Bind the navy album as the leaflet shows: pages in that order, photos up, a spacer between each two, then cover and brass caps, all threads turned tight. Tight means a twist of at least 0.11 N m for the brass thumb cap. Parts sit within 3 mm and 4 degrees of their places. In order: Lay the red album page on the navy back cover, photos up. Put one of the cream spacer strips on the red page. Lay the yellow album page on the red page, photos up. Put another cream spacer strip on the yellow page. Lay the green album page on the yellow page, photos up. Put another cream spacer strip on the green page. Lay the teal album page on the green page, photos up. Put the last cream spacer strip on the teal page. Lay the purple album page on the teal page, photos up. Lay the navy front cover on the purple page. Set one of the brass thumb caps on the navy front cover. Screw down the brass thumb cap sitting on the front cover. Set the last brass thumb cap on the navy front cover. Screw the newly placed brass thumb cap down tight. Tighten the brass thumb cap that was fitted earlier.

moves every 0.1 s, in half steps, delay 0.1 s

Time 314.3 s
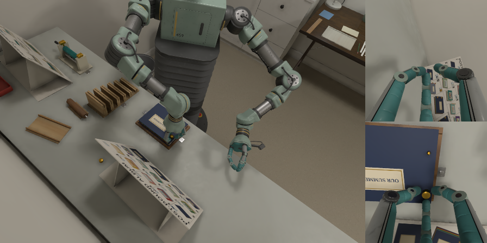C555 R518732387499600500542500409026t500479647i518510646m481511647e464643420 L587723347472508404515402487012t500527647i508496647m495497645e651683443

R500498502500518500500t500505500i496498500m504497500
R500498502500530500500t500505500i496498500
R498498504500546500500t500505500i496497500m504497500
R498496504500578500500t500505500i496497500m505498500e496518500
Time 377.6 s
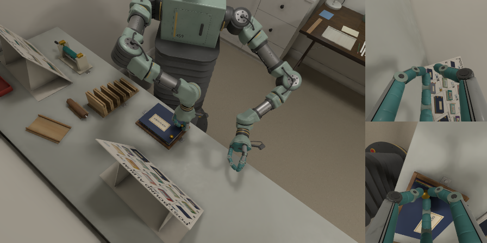C555 R531732402500600501426501433013t500486646i512506646m487509646e469642419 L587723347472508404515402487012t500527647i508496647m495497645e651683443

R498496504500658500500m512490493
R500496504500658500500
R500496504500658500500
R500496504500658500500i486496493
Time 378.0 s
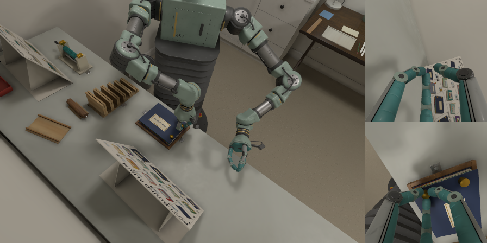C555 R531732402500600500401500510012t500486646i512506646m487508646e467646419 L587723347472508404515402487012t500527647i508496647m495497645e651683443

R500496504500658500500
R502496504500658500500
R502496504500658500500
R502496504500656500500i486496493m511489492
